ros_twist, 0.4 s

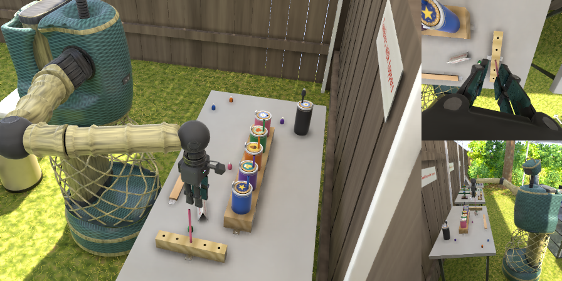R 737 -537 250, 1 1 -100, -12 -99 -1, 23. Base. Camera 1065 -1313 1147, -27 73 -63, 94 34 -1

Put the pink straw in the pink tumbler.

twist: {linear: {x: -0.014, y: -0.047, z: -0.017}, angular: {x: 0.01, y: 0.02, z: -0.03}}
gripper: {position: 0.023}
cmd_vel: {linear: {x: 0.000, y: 0.000}, angular: {z: 0.000}}
